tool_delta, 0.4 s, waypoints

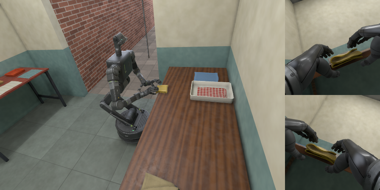R 22 979 1416, 92 37 11, 39 -91 -12, 69, tips 15 5 124, 21 89 125, 4 89 125, -12 89 122, -28 91 109. L 52 978 1507, 67 37 -64, -39 91 13, 69, tips 15 -5 125, 21 -88 125, 4 -89 125, -13 -89 122, -28 -91 108. Base. Camera 986, -8 58 81, 99 13 0

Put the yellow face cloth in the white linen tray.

R490512522500500500499t500501500i500500500m500500500r500500500l500500500 L491488522500500500501t500500500i500500500m500500500r500500500l500501500 B500500500
